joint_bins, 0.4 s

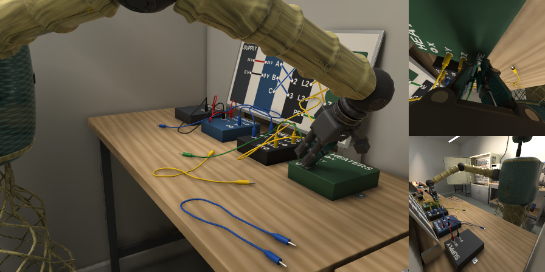R joints 117 58 34 74 -25 -70 -107, 777 -522 929, -3 62 -79, -100 -6 0, 11. Torso joints 651. Base. Camera 194 -1133 1230, 42 86 -30, 90 -44 0

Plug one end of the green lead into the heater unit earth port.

130 129 128 129 128 126 129 0 128 128 128 128
